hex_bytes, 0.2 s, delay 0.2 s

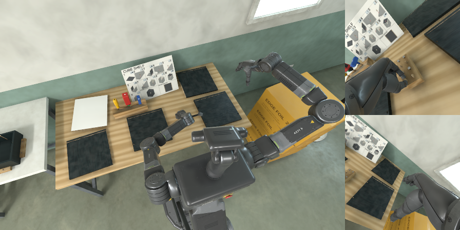R 392 793 727, 0 100 0, -31 0 95, 96, tips 15 -12 123, 21 106 124, 4 106 125, -13 107 122, -28 104 102. L 60 1210 676, 0 100 0, 35 0 -94, 0, tips 15 -38 124, 16 -57 125, 6 -44 68, -10 -41 60, -21 -39 55. Base. Camera 2033, -1 86 51, 100 2 0

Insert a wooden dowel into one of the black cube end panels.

8008008008008008000008008008008008008008008008008008008008008008007F9809702800800800FFF800800800800800800800800800800800800800800800800800800
